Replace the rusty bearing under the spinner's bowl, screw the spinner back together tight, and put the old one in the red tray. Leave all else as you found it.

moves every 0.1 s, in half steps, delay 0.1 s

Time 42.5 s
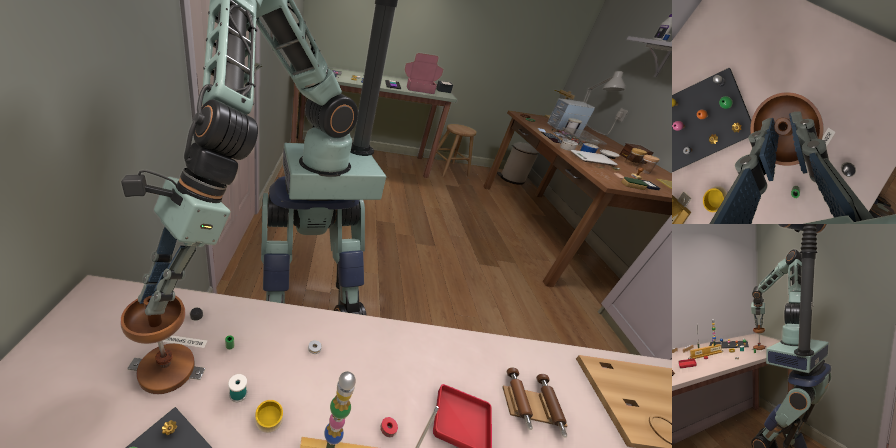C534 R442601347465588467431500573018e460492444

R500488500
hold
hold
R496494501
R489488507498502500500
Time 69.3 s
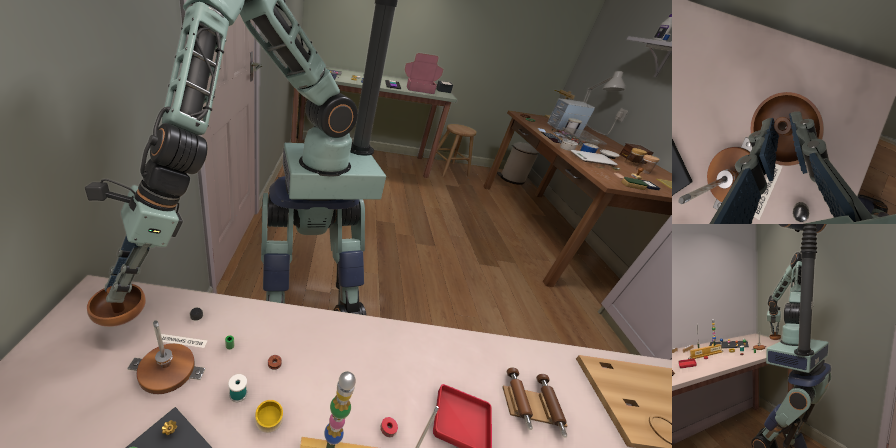C534 R418614363461588472442500582018e455494448

R548426468500488500500
R558442461500490500500
R567460455500490500500
R569478452500490500500
R562492458500492500500
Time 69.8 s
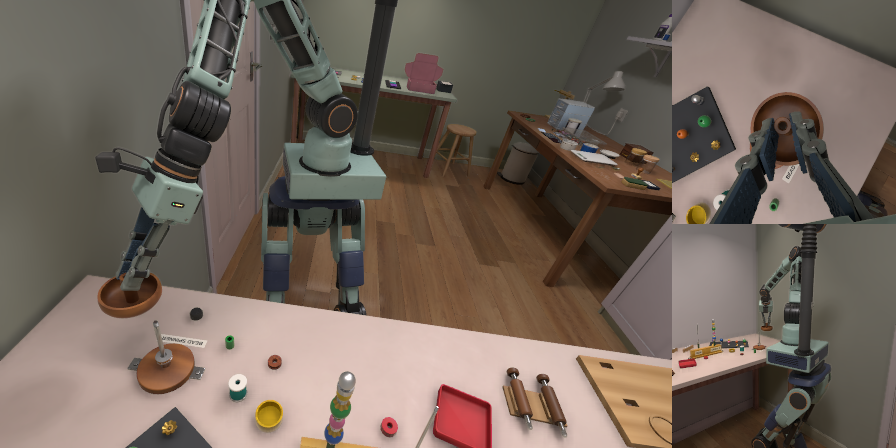C534 R434600353463588468434500575018e462489448

R550502467500492500500
R534506477e497508486
R519506487500498498500
hold
R502500500
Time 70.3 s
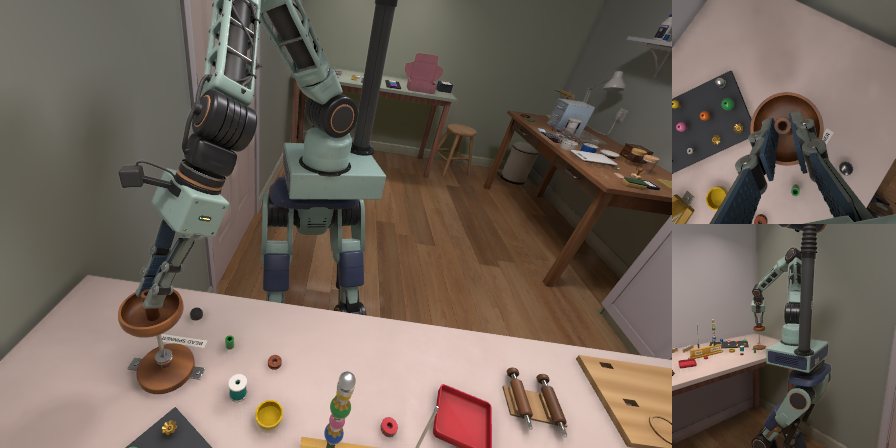C534 R442601347465588467432500573018e462491444

hold
hold
hold
R500504500
R500508500
R500510500
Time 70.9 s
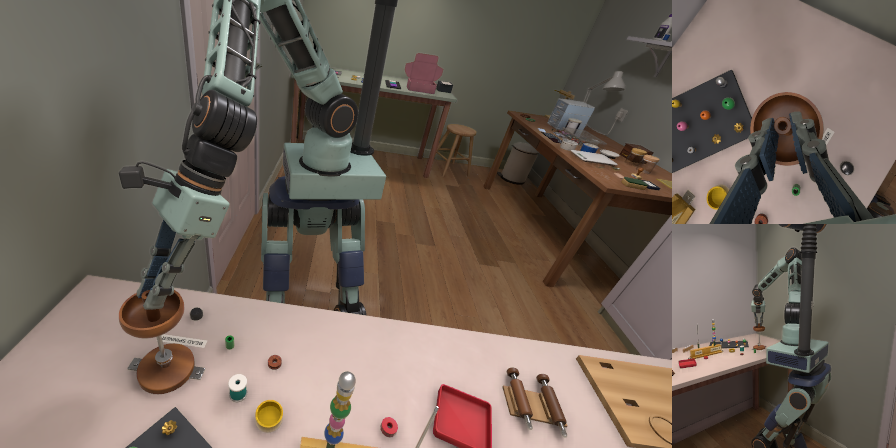C534 R442602347465588467432500573018e462491443

R500510500
R500510500
R500510500
hold
hold
